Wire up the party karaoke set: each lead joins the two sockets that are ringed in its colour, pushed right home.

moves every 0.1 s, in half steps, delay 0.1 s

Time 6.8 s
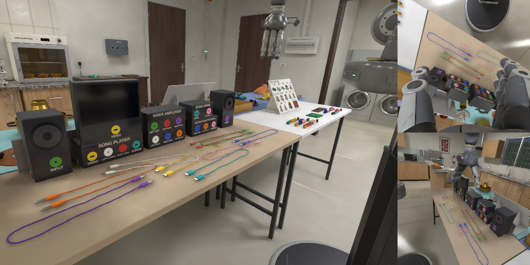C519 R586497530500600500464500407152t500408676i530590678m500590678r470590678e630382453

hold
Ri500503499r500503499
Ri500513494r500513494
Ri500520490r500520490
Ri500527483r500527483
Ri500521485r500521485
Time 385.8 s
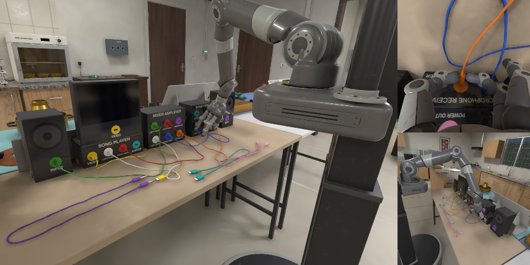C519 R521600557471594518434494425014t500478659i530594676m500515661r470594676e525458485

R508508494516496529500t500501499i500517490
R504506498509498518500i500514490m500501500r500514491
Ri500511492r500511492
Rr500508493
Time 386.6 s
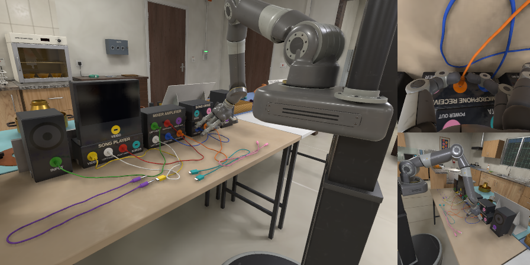C519 R522602556457587525436490424010t500482658i530625657m500516660r470622659e538456492

Rt500503500m500495500
Rt500498500m500495500
Rt500499500m500499500
Rt500507496i500498502m500489493r500499500
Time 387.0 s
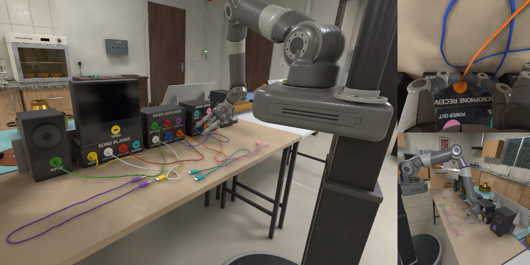C519 R522602556457587525436490424005t500483658i530625657m500511661r470623659e538456492

Rt500515492i500494505m500479485r500496503
Rt500520487i500491508m500471478r500493505
R498500498t500522486i500492506m500469476r500494505
R494500498i500492506r500496503
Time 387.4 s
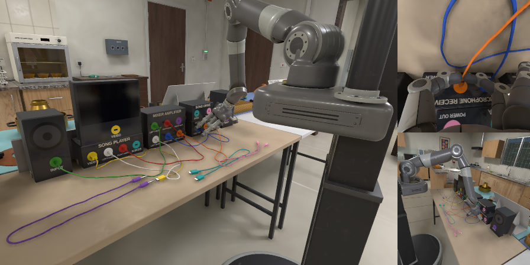C519 R522602556457587525436490424000t500485657i530618663m500508659r470613667e538456492

R492500500i500492506r500498502
R492500504502498502500t500521486i500492505m500469476r500498501
R492500508i500492505
R492500508i500494504r500497502
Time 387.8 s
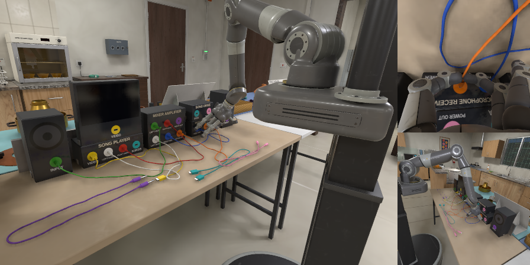C519 R522602557457587525436490424000t500486657i530610669m500508659r470609670e538457492

R492500506i500493504r500495503
R488500507i500495502
R486500507
R484498509i500497501r500498501
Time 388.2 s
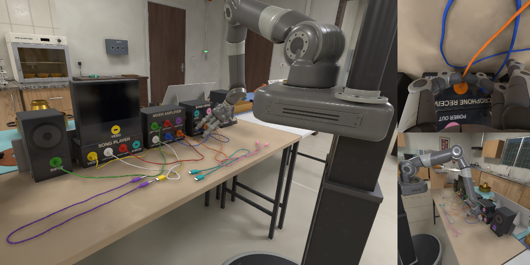C519 R521603557457586525436490424000t500486657i530600674m500508659r470604672e538457492

R483496511i500495502r500497501
R483496513
R483496513r500497501
R483496515i500498501r500496502
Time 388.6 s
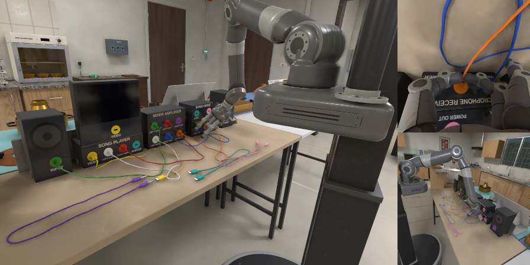C519 R521602558456586525436490424000t500486657i530596676m500508659r470601674e538458492

R483498511r500495502
R483496511
R481496511
hold
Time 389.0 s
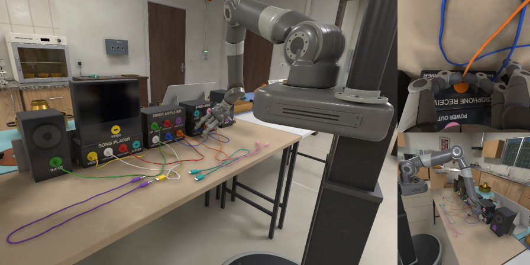C519 R519603559457586525436490424000t500486657i530594676m500508659r470595676e537458492

hold
R482496507
R477494509
R475494511
R473494516
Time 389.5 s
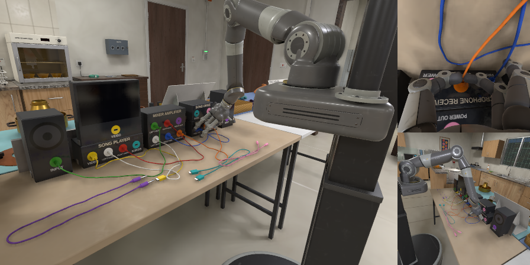C519 R519602559457587525435490424000t500486657i530594676m500508658r470595676e537458492

R473494516
hold
hold
R481494511500498500500
R488496507
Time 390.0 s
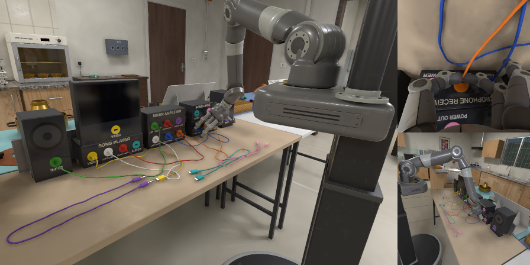C519 R519602559457587525435490425000t500486656i530594676m500508658r470595676e537458492

R494498502
R500500500500500500500
R502500498
R502500496
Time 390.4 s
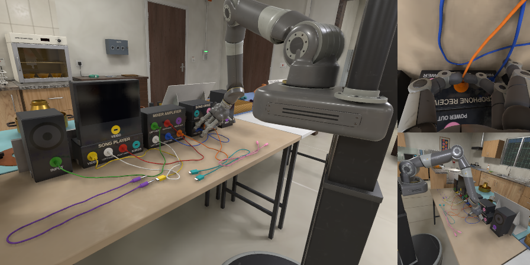C519 R519602559457587525435489425000t500486657i530594676m500508658r470595676e537458492

R504500496
hold
hold
R502500500t500518489i500503499m500473480r500502499
R502498500t500506495i500514493m500489491r500514493
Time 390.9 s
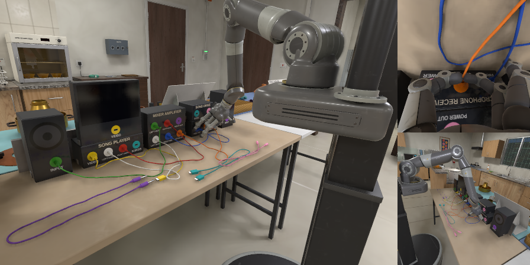C519 R519602559457587525435489425000t500486657i530594676m500508659r470595676e537458492

R508488496t500492501i500521487m500509500r500517491
R519478489t500486502i500523484m500516501r500521487
R547464475502508500500t500486502i500518487m500518502r500516489
R566458466502516500500t500491501i500511492m500511502r500511491
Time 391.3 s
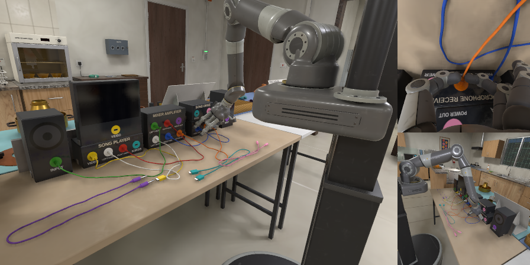C519 R521600558457587525435490425012t500480658i530614665m500515658r470613667e538455491

R576462460500520500500t500497500m500504501r500506494e519450481
R582468457500524500500t500500499r500505496
R584474455500526500500m500499500
R588480455500524500500
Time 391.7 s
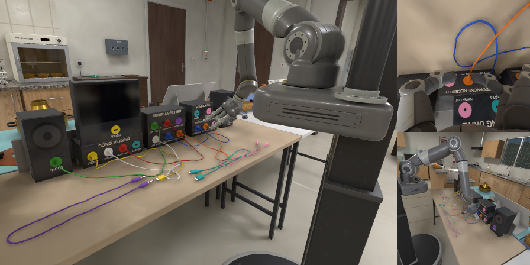C519 R535593551461587531426490433030t500472658i530625657m500526660r470621661e542444487

R588486455500524498500r500501499
R588490455500524498500
R587496453500524500500
R588502455500526500500
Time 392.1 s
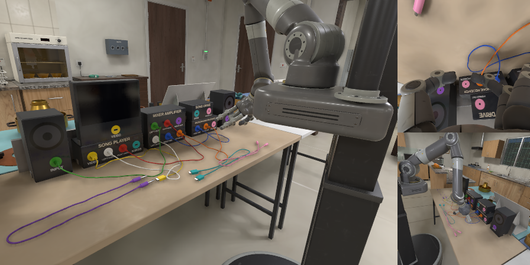C519 R557588540469587539413491451029t500473658i530625657m500525660r470625657e549438486

R586514457500526498500
R580524459500522498500
R560534468500516500500
R539538480500512500500
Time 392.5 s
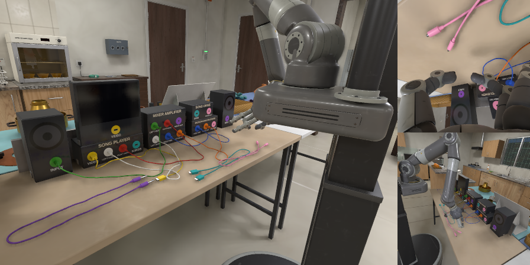C519 R576591530477587545406492468029t500473658i530625657m500525660r470625657e556440489

R518530491
R504518496
R502508498
hold
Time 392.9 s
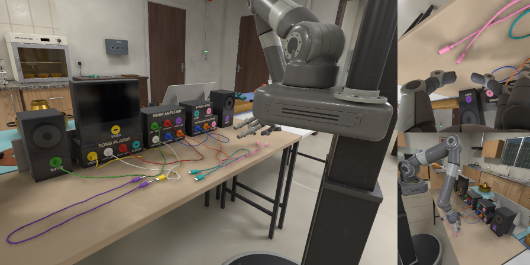C519 R582597527479586546404491473029t500473658i530625657m500525660r470625657e558446494

hold
hold
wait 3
R498512500500496500500
R498526498502492500500e497532516
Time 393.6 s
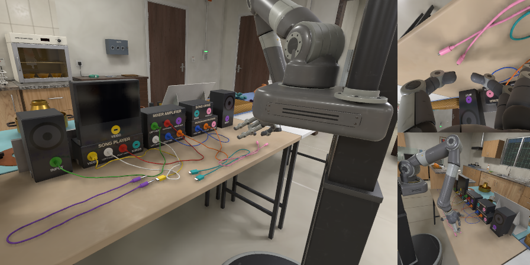C519 R582598527480587546404492473029t500473658i530625657m500525660r470625657e558446494

R500540498502492500500e499546522
R500546500500492500500e503550524
R500540500
R500530500
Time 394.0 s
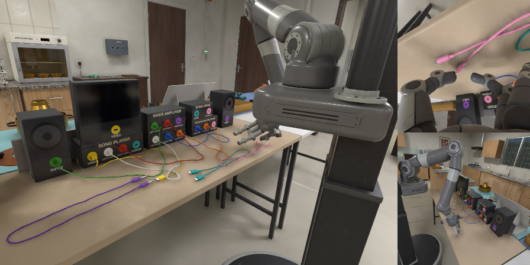C519 R582604527477586545406492468029t500473658i530625657m500525660r470625657e558455498

R500520498
R500512500
hold
R498508498t500503502m500495500
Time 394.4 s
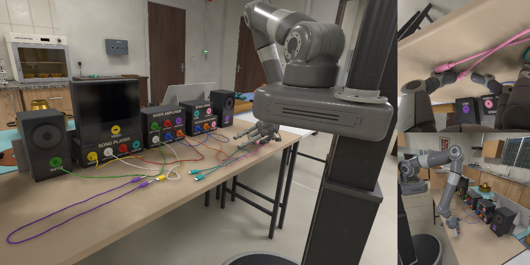C519 R582610527477586545406492467028t500473657i530625657m500525660r470625657e558460500

hold
Rm500495500
Rt500502502m500495500
Rt500502502m500495500
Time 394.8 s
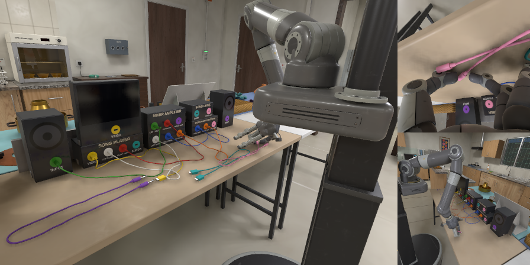C519 R582610527477586545406493467021t500476656i530625656m500520660r470625657e558460500

Rt500503501m500495500
Rt500503501m500495500
Rt500503501m500495500
Rt500503502m500498500
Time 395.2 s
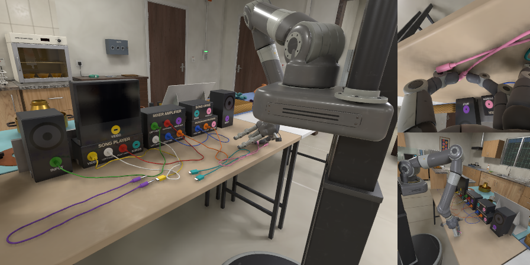C519 R582610527477586545406493467013t500479656i530625656m500515660r470625657e558460500

Rt500501500i500498502m500496497r500498502
Rt500502500i500497503m500495497r500496503
Rm500495498
Ri500496503r500497502
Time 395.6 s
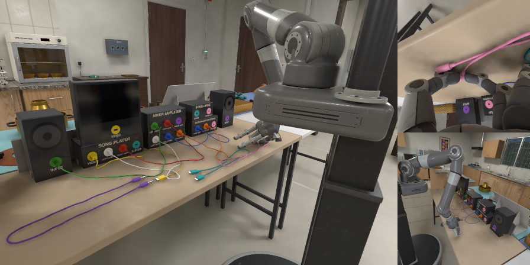C519 R582610527477586545406492467007t500481656i530625657m500511659r470623659e558460500

Rt500502500i500496503m500497499r500497503
Rt500503500i500496503m500496499r500497503
Rt500504499i500493506m500495498r500496503
Rt500505499m500494498r500499500
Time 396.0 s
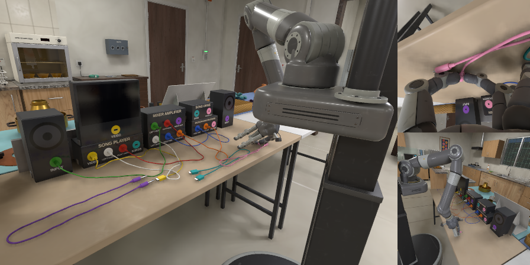C519 R582610527477586545406492467005t500481656i530624658m500510659r470619662e559460500

R498502498i500493506m500493497r500499501
R498494498t500506499i500493506m500492497r500498501
R498484500t500507498m500491496r500496503
R500472502t500508497m500490495r500498501
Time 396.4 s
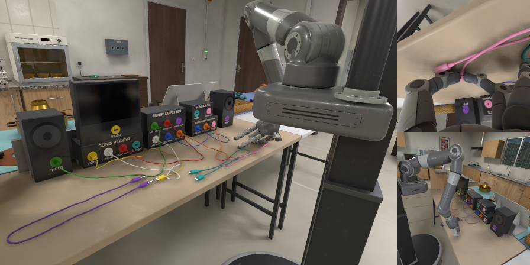C519 R582609527476586544406491467005t500481657i530620661m500509660r470617664e559459500

R500460500t500509496m500488494r500498501
R500450498t500509495i500498501m500487493r500496503
R500454500t500509495i500496503m500486492r500493505
R500470500t500510494i500494504m500485491r500492505
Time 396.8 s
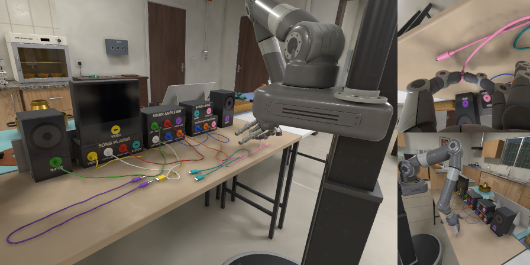C519 R582601527477586545406492467004t500482658i530615665m500510661r470612666e558451496

R500484502i500493505m500484491r500493504
Rt500511494i500494504r500494503
Rt500511493i500494504m500483490r500493504
Ri500495503r500493504
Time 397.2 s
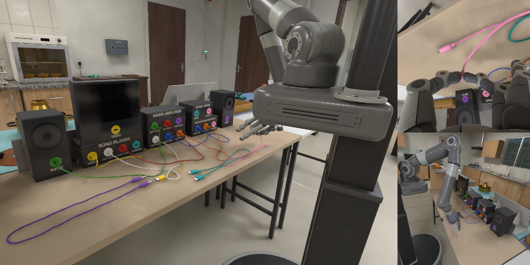C519 R582597527477586545406492467004t500482658i530608670m500510661r470604672e558446494

hold
R498492500i500497501r500496502
R498480500
R490462507500496500500i500497502
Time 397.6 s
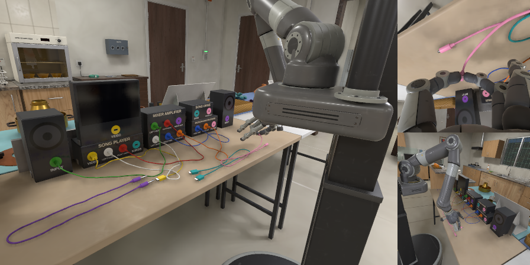C519 R582596527477586545406492467004t500482658i530603673m500510661r470597676e558446493

R475446519500488500500i500495502r500498500
R456450537500480498500
R439474552500474498500
R429500560500472498500t500512493i500497501
